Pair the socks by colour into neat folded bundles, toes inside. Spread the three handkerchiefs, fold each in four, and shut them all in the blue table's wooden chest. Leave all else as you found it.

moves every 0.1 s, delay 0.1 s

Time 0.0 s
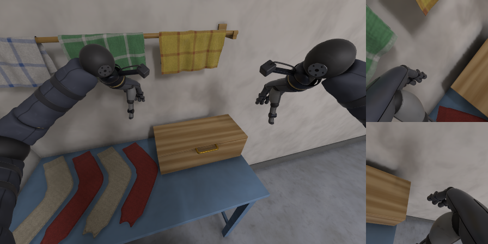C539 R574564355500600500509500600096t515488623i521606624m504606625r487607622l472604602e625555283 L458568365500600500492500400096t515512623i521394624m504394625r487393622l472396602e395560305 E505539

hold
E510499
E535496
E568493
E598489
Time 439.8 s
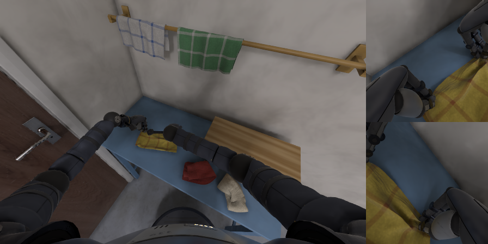C551 R487673363499600498505502600000t515538625i521551626m504550626r488547622l472549610e553610295 L446666371516599495449504414000t515461625i522453625m504451626r487453622l472451609e404607279 E500552

hold
R501500499 L500499499
R500496499501500500500 L500498498
R500492498501500501500 L499497498500499500500
R500489497501500502500 L499496497500498500500
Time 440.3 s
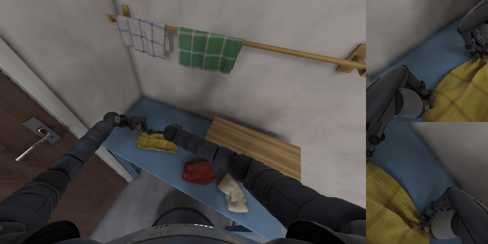C551 R487672363499600499505501600000t515539625i521551626m504549626r488547622l472549610e554610295 L446665371516599495449503414000t515461625i522453625m504451626r487453622l472451609e404606278 E500552

R500489497501500503500 L500495496500498500500
R499490497501500503500 L500496495500498500500
R500491496501501502500 L499496496500498500500
R500491495502500503500 L499496497500497500500
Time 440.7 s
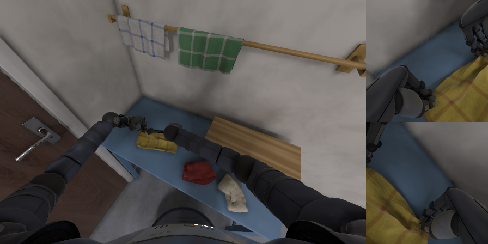C551 R487667361495600501505500600000t515539625i521551626m504549626r488547622l472549610e558611294 L446664369516599495452503412000t515461625i522453625m504451626r487453622l472451609e402606276 E500552

R499491495502500503500 L499495496
R499491494501500503500 L499495496500498500500
R499491493501500504500 L499496496500498500500
R499492493501500504500 L500496496500498500500
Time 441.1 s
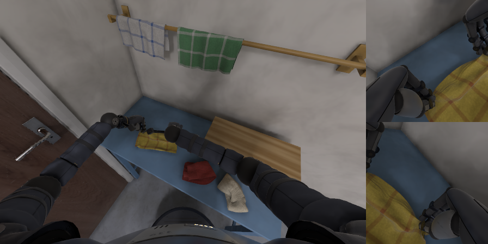C551 R486663359490600503505498600000t515539625i521551626m504549626r488547622l472549610e561612292 L445661367516599496456504410000t515461625i522453625m504451626r487453622l472451609e400606273 E500552

R500494495501500503500 L500497497500498500500
R500496496 L499498498
R499498498500500501500
R499499499
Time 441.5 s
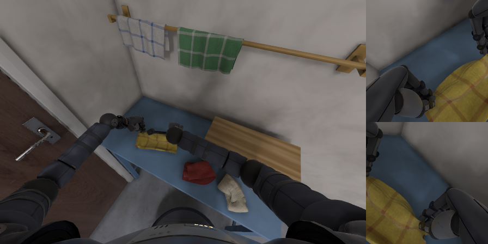C551 R486660357487599504505497600000t515539625i521551626m504549626r488547622l472549610e563613291 L445660366516599496458504410000t515461625i522453625m504451626r487453622l472451609e399606272 E500552

hold
hold
hold
R500498498 L500498498
R499495496 L499495496500499501500
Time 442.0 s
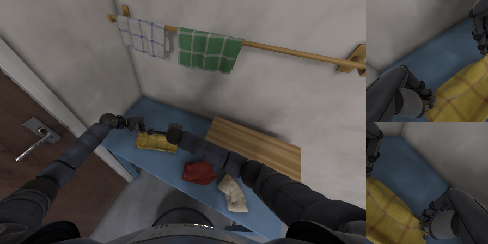C551 R486660356486599504505497600000t515539625i521551626m504549626r488547622l472549610e563613291 L445660366516599496457504410000t515461625i522453625m504451626r487453622l472451609e399606272 E500552

R499493493 L498493493
R499491491499501501500 L498492490499499501500
R499492490498501501500e504500501 L497492489
R499493490498500501500 L497493490498499500500
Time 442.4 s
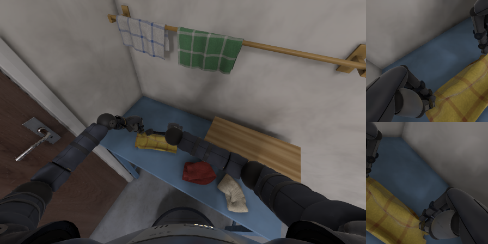C551 R485657353485599503506498600000t515539625i521551626m504549626r488547622l472549610e564614291 L444657362515599496459502409000t515461625i522453625m504451626r487453622l472451609e396605269 E500552

R499494490498500501500 L497494490498499501500
R498495490498500501500 L498494490498499501500
R498495489497500500500 L498495489497499501500
R498495489497500500500 L497496488497499501500
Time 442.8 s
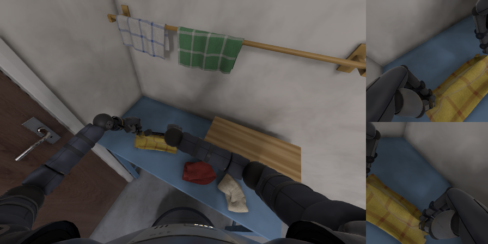C551 R485654348484599499506502600000t515539625i521551626m504549626r488547622l472549610e565614290 L443654357513599492461498408000t515461625i522453625m504451626r487453622l472451609e393604267 E500552

R498496489496500500500 L497496488496499502500
R498497489496500500500 L498496489496499502500
R498497491496500500500 L499497491497500501500
R499499493497500500500 L499499493497500501500
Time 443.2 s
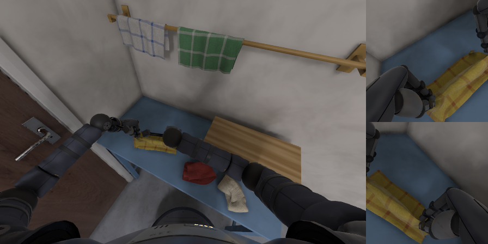C551 R484652343484599494506507600000t515539625i521551626m504549626r488547622l472549610e564615289 L442652352511599488462493408000t515461625i522453625m504451626r487453622l472451609e391602265 E500552

hold
R500500499 L500500499
hold
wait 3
R499500497 L500500498
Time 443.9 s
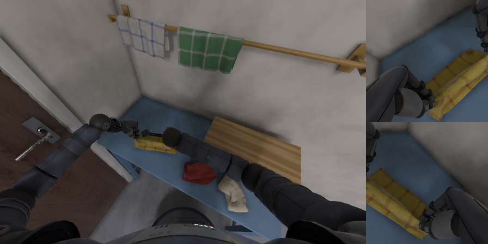C551 R484652342484598493506508599000t515539625i521551626m504549626r488547622l472549610e564615289 L442652351511598486462491408000t515461625i522453625m504451626r487453622l472451609e390602265 E500552

R499500494 L499500494
R498499491 L498499491
R498499489 L497499489
R498500488 L497500488
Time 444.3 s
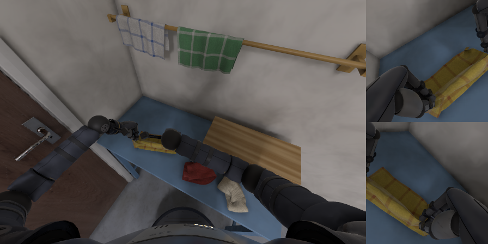C551 R483652339484598493506508599000t515539625i521551626m504549626r488547622l472549610e564616287 L441652348511598486462491408000t515461625i522453625m504451626r487453622l472451609e388601262 E500552

R498500488 L497500488500500499500
R498500489 L497499489
R498500489 L498500489
R498501489499500501500e502501497 L498501489
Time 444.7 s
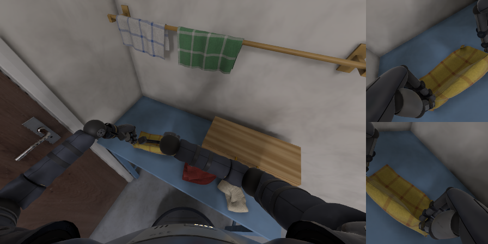C551 R482652333484598493506508599000t515539625i521551626m504549626r488547622l472549610e564617285 L440652343512598486462492408000t515461625i522453625m504451626r487453622l472451609e386599258 E500552

R498502489e502501498 L498502489
R498503490 L498503490
R498504490499500500500 L498504490499500501500
R498506490498500500500 L498505490498500501500
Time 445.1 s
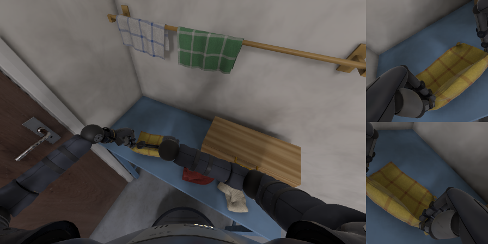C551 R481653329483598491506510599000t515539625i521551626m504549626r488547622l472549610e564618284 L439653338511598486462491408000t515461625i522453625m504451626r487453622l472451609e384598254 E500552

R498507491498500500500 L498508490
R498508491498500500500 L498509491498499501500
R498509491498500500500 L498508492498499501500
R499508493 L499507493498499501500
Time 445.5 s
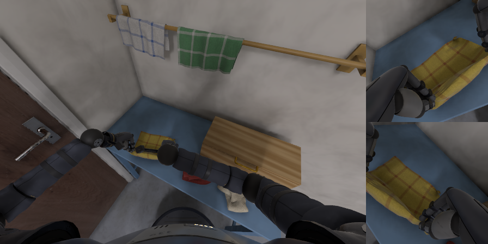C551 R480657324483598488506513599000t515539625i521551626m504549626r488547622l472549610e563620281 L438657334510598483463488408000t515461625i522453625m504451626r487453622l472451609e383598252 E500552

R499505496499500500500 L499506495
R500502498
L500501499
hold
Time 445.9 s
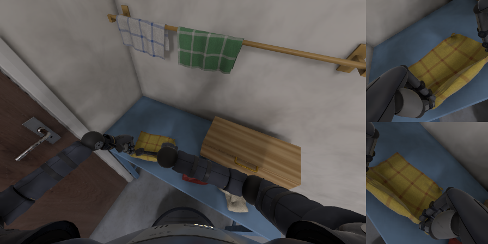C551 R480658323483598487506514599000t515539625i521551626m504549626r488547622l472549610e563620280 L438659332510598482463487408000t515461625i522453625m504451626r487453622l472451609e383598251 E500552

R500500500
L500499500
R500497502501500500500 L500497502
R499494504502501500500 L500495505502500499500
R499491506503501500500 L500492507503500498500
R499490508504501500500 L500490508503500498500
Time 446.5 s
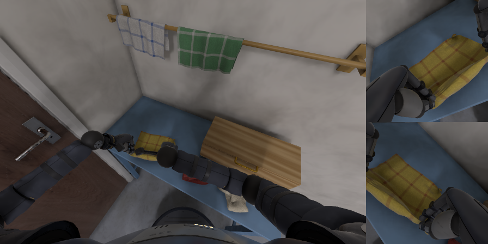C551 R480657324483598489507512599000t515539625i521551626m504549626r488547622l472549610e563620281 L438658333510598483463488408000t515461625i522453625m504451626r487453622l472451609e383598251 E500552

R500490509505501500500 L500490509504500499500
R500491510505500499500 L501491510504500499500
R501494510505500499500 L501493510504500498500
R501496509504501500500 L501495510504500498500
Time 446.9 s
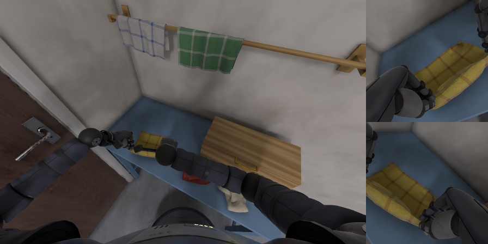C551 R479652329484599497508504600000t515539625i521551626m504549626r488547622l472549610e562619283 L438653338513599489463495407000t515461625i522453625m504451626r487453622l472451609e383597252 E500552

R501498509504501500500 L501497510504500498500
R501499510504500500500 L502498511504500498500
R502500511504500499500e503496506 L503499511504500499500
R503501512505500499500 L503500511504500499500
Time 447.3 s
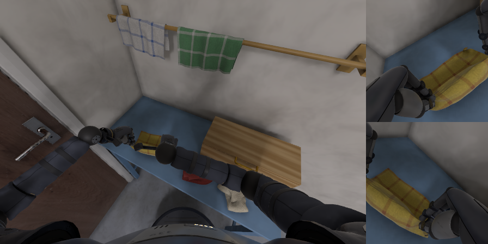C551 R480652334484599503509498600000t515539625i521551626m504549626r488547622l472549610e563618285 L439652343515599495463501407000t515461625i522453625m504451626r487453622l472451609e384599253 E500552

R503501512504500500500 L503501512504500498500
R504502511504500500500 L503502512504500498500
R504502512504500500500 L503502512504500499500
R503502512504500500500 L503502512504500499500
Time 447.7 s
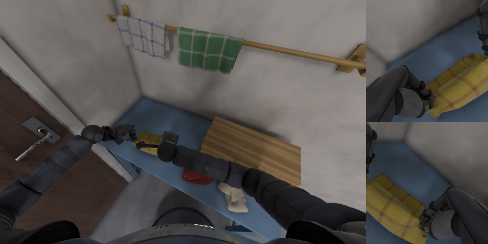C551 R481653339485598510508492599000t515539625i521551626m504549626r488547622l472549610e564617286 L440652349518598501463508407000t515461625i522453625m504451626r487453622l472451609e386601255 E500552

R503502511504500500500 L503503512504500499500
R503503510504500499500 L503503511504500498500
R503504510504500499500 L502503510504500498500
R503505510505500500500 L503504509504500498500
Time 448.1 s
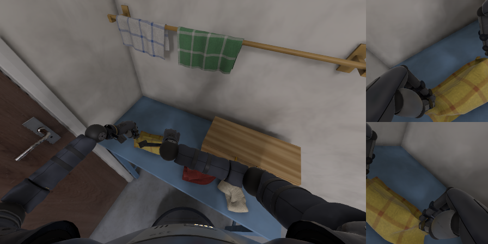C551 R483654344486598515508486599000t515539625i521551626m504549626r488547622l472549610e565616286 L441654354520598507463514408000t515461625i522453625m504451626r487453622l472451609e389603257 E500552

R503506509505500500500 L503506509504499498500
R503507509505500500500 L502508510505499499500
R502508509505500500500 L502509509505500499500
R502510508504500499500 L502509508504500498500
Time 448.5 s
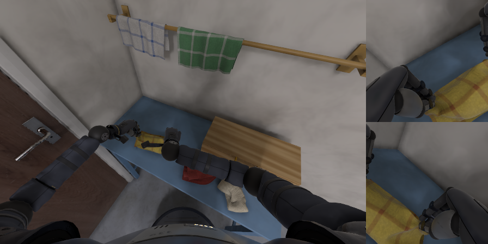C551 R484657349486596523508478597000t515539625i521551626m504549626r488547622l472549610e565617286 L442657359522597514464521409000t515461625i522453625m504451626r487453622l472451609e392606258 E500552

R502510507504500500500e500499502 L501509508504500498500
R502509507504500500500 L502510508504500499500
R502509508503500500500 L502510508503500499500
R502510507502500500500 L502510508502500499500
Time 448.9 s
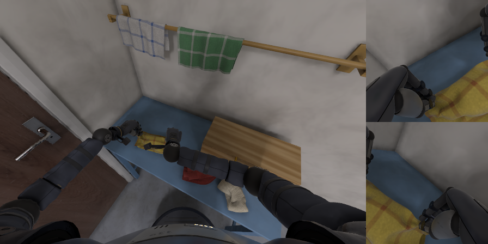C551 R485661353486595528508473596000t515539625i521551626m504549626r488547622l472549610e565616286 L443661363524595519464527411000t515461625i522453625m504451626r487453622l472451609e394608260 E500552

R502510506502500500500 L502510507502500499500
R501510505502500500500 L502510505502500499500
R501508504502500500500 L501508504
R501506503 L500506503501500500500
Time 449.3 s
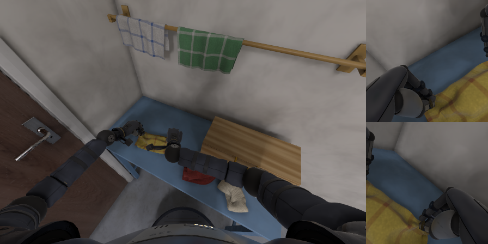C551 R485665356487594531508470595000t515539625i521551626m504549626r488547622l472549610e564617286 L444665365526594522465530411000t515461625i522453625m504451626r487453622l472451609e396609262 E500552

L501503502
R500501501
hold
hold
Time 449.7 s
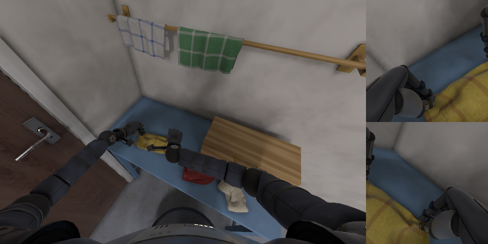C551 R485667356486594531508469595000t515539625i521551626m504549626r488547622l472549610e564617286 L444667366526594522465531412000t515460625i522453625m504451626r487453622l472451609e397609262 E500552

hold
hold
hold
hold
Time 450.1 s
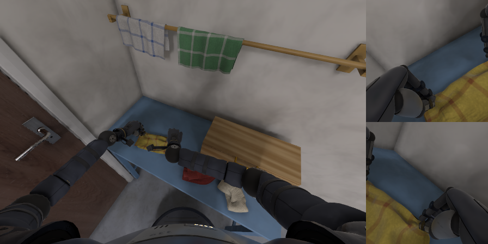C551 R485667356486594532508469595000t515539625i521551626m504549626r488547622l472549610e564617286 L444667366526594522465531412000t515460625i522453625m504451626r487453622l472451609e397609262 E500552

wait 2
R501500502499500499500 L500500502499500501500
R501500505498500499500 L501500505498500502500
R501500509496499499500 L503500508497501503500
R502501510495499498500 L503500509496501504500
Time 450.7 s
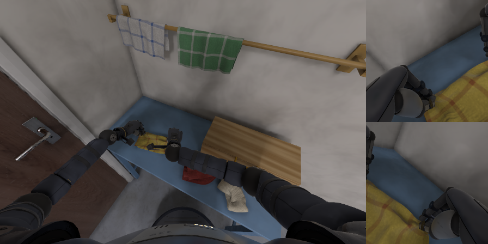C551 R486667358487595529507471596000t515539625i521551626m504549626r488547622l472549610e563616287 L444667368524595520464528411000t515461625i522453625m504451626r487453622l472451609e398609265 E500552

R502501509494499498500 L502501508495501505500
R502500508494499498500 L502501506495501505500
R501501505494499498500 L501502504495501505500
R500502503493499498500 L501503502495501505500
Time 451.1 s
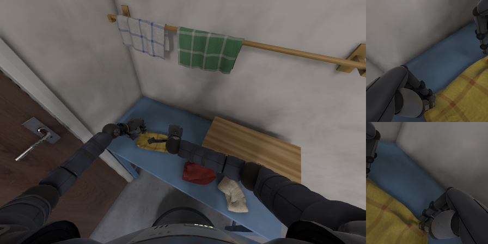C551 R487667361490597521505480598000t515539625i521551626m504549626r488547622l472549610e562614291 L445667371518598513461519410000t515460625i522453625m504451626r487453622l472451609e401609270 E500552

R500503502493499498500 L502503501495501505500
R500504501493499498500 L501504500495501505500
R500505501492499498500 L500505501495501505500
R500506501492499498500e495493508 L501506501495502504500
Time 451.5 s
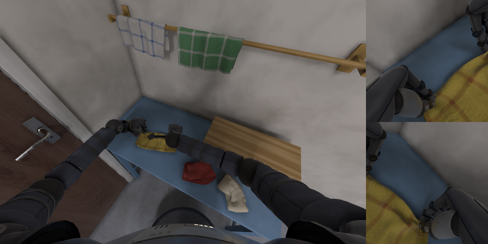C551 R487669362493599509503491600000t515539625i521552626m504549626r488547622l472549610e559612293 L445669371510599505458509409000t515461625i522453625m504451626r487453622l472451609e403608274 E500552

R500505501494499499500 L501505501496501503500
R500504501495499499500 L500503500498501503500
R500502500
L500500500
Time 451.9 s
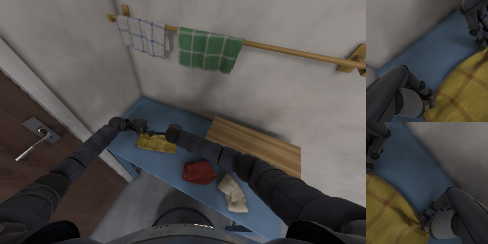C551 R487671362495600500502500600000t515539625i521552626m504549626r488547622l472549610e558610295 L445671371505600500456502410000t515460625i522453625m504451626r487453622l472451609e404608277 E500552

hold
hold
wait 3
Rt501515494i499492497m500497498r500502500l500502500 Lt501486495i499505498m500504498r500498500l499498500
Rt500503498i500502500m500506500r499510501l499507501 Lt500498498i500495501m500494499r500490501l499493501
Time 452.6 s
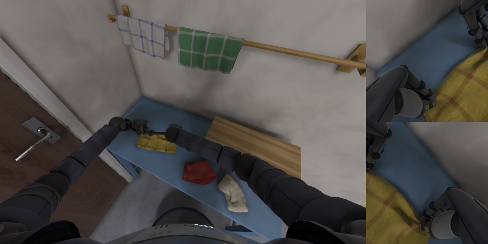C551 R487671362495600500502500600000t515539625i521552626m504549625r488548622l472549610e558610295 L445671371505600500456502410000t515460625i522453625m504451626r487452622l472451609e404608277 E500552

Rt500490499i500513500m500517500r500515500l499518501 Lt500511500i500484502m500486500r500485500l499482501
Rt500485500i500517500m500515500r500516500l500517500 Lt500516500i500484500m501483500r500485500l500480500
Rt500484500i500516500m500513500 Li499488499m500488499r501491499l501486499
Rt500492500i500508499m500507500r500508500l502506499 Li499490499m500492499r500491500l501493499
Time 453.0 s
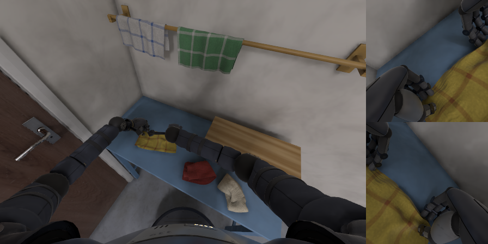C551 R487671362495600500502500600024t515527624i521567626m504565625r487565622l472567610e558610295 L445671371505600500456502410022t515473624i522437625m504435626r487436622l472431610e404608277 E500552

Ri500502499l501505499 Lr500494500
hold
hold
hold
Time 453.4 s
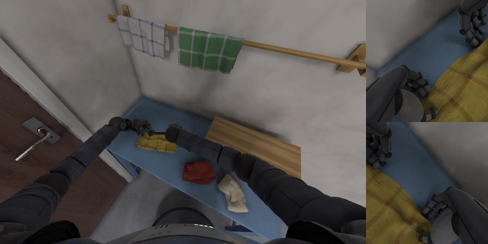C551 R487671362495600500502500600030t515524624i521569625m504569625r487569622l473572609e558610295 L445671371505600500456502410030t515476624i521431625m504431625r487430622l472429609e404608277 E500552

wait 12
R500494500 L500495500499499500500
R500486500 L500490500
R501480499 L500485500
R502476498 L500482499
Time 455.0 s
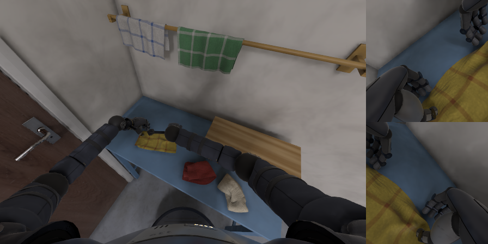C551 R487667362495600500501500600030t515524624i521569625m504569625r487569622l473572609e559609296 L445668371505600499457501410030t515476624i521431625m504431625r487430622l472429609e403607277 E500552

R503475495501500500500 L498480498500500499500
R504476491502501501500 L496480498
R506477487503502501500e515500499 L494481496500501499500
R508478483504502501500 L492482495500501498500
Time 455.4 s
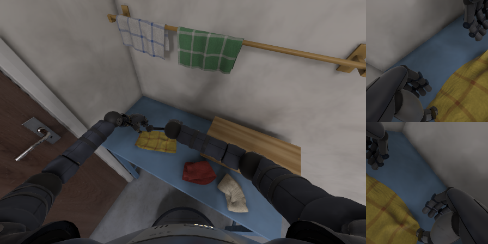C551 R488656359494600503503497600030t515524624i521569625m504569625r487569622l473572609e564609296 L444660370506600499457502410030t515476624i521431625m504431625r487430622l472429609e399604276 E500552

R509479479505502501500 L489483493500501498500
R509481477506503501500 L487484493501501498500
R509486480505503501500 L488487494
R507491485504502500500 L491491495500500498500
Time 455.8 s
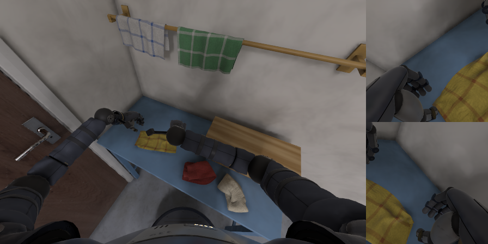C551 R492647350492599512507489599030t515524624i521569625m504569625r487569622l473572609e571611292 L439652367509600500456504410030t515476624i521431625m504431625r487430622l472429609e393601272 E500552

R503496492 L496495498500500499500
R501499498 L499499500
R500500500
hold
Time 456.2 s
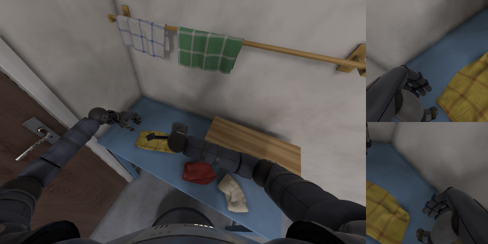C551 R494646347493599514508486599030t515524624i521569625m504569625r487569622l473572609e572612291 L437651366510599500456505410030t515476624i521431625m504431625r487430622l472429609e392600271 E500552

R501499499i500501500l500499500
R505494496502501500500t500505500i500499500m500499500
R510489493504503500500t500501500
R516484489505505499500t500504499i500498500m500498500
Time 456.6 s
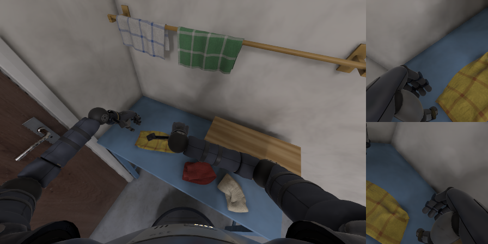C551 R495644346493598516509484598027t515527624i521569625m504569625r487569622l473571609e574612290 L437651366510599500456505410030t515476624i521431625m504431625r487430622l472429609e392600271 E500552

R521480486506506498500t500498500i500499500m500499500e514499497
R523478485507506498500e516498497
R523479485507506498500e515499495
R523482485507505498500e514500494
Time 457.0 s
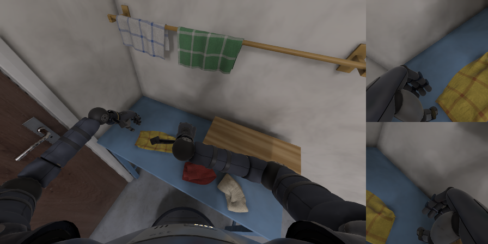C551 R504635341497596527517474595027t515526624i521568625m504568625r487569622l473571609e580612288 L437651366510599500456505410030t515476624i521431625m504431625r487430622l472429609e392600271 E500552

R523484485508505498500e515500493
R523487484508506498500e515500492
R523489484507505498500
R523491484507504497500
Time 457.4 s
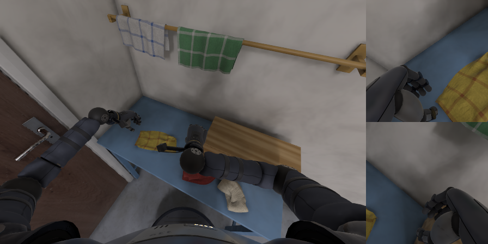C551 R515628334502592538524463590027t515525624i521568625m504568625r487569622l473571609e587612285 L437651366510599500456505410030t515476624i521431625m504431625r487430622l472429609e392600271 E500552

R523493484508504497500e513508478
R524496484508504497500e513513467
R524498483508504497500e514512463
R524500483508504497500e515510461
